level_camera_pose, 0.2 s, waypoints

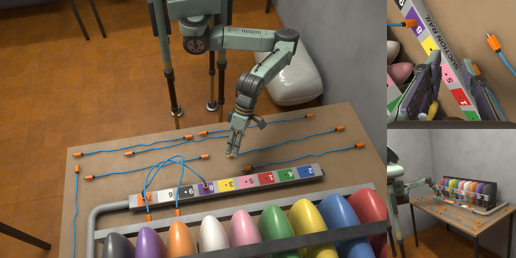R 96 957 514, -20 85 -48, 40 52 76, 30. Base. Camera 1078, -5 85 53, 100 5 0
R524739379480585452540552576030 B500500500

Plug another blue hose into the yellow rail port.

R530739376483594469517534593030
